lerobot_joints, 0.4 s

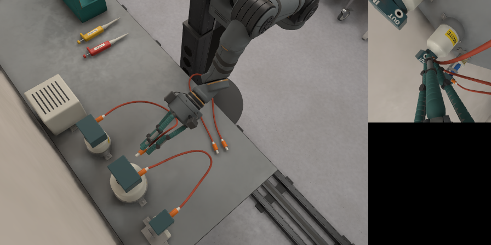R joints -5 92 59 108 20 -64 107, 245 -608 188, 2 -93 -38, 0 38 -93, 18. Torso joints 802. Base. Camera 533 -759 1064, -29 31 -91, 63 77 6
{"j1.pos": -5.3, "j2.pos": 91.7, "j3.pos": 58.7, "j4.pos": 108.4, "j5.pos": 20.1, "j6.pos": -64.4, "j7.pos": 107.4, "grip.pos": 14, "t1.pos": 802.1, "forward.pos": 0.0, "left.pos": 0.0, "turn_left.pos": 0.0}

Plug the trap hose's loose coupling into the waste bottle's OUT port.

{"j1.pos": -3.3, "j2.pos": 89.4, "j3.pos": 59.2, "j4.pos": 105.9, "j5.pos": 19.7, "j6.pos": -61.9, "j7.pos": 106.4, "grip.pos": 0, "t1.pos": 802.1, "forward.pos": 0.0, "left.pos": 0.0, "turn_left.pos": 0.0}
